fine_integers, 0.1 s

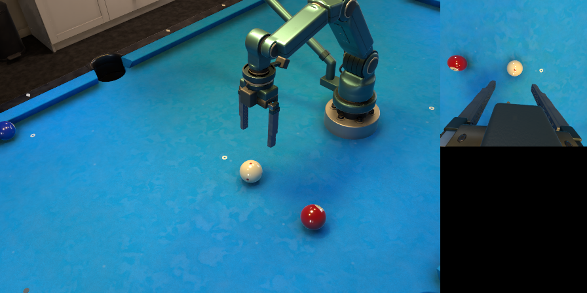R 327 -39 145, 5 0 -100, 0 -100 0, 80. Camera 850 514 815, -44 -59 -68, -75 65 -8
32697,-3862,14544,31392,28,800,7950

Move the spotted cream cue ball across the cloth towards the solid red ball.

32633,-3821,14707,31393,22,779,7950
